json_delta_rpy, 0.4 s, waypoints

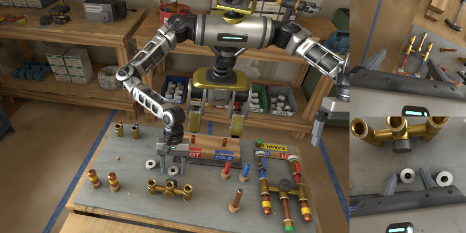R 530 -186 28, 34 3 -94, 7 -100 0, 60. L 546 272 264, 36 4 -93, 10 -99 0, 110. Base. Camera 1016 -125 739, -73 -8 -67, -12 99 0

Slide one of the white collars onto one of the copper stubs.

{"right": {"position": {"x": 0.3, "y": 0.3, "z": 0.7}, "rotation": {"roll": 0.1, "pitch": -0.1, "yaw": 0.0}, "grip": 0.18}, "left": {"position": {"x": -0.5, "y": 0.0, "z": 0.0}, "rotation": {"roll": 0.0, "pitch": -0.2, "yaw": -0.2}}, "base": {"forward": 0.1, "left": 0.1, "turn_left": 0.1}}
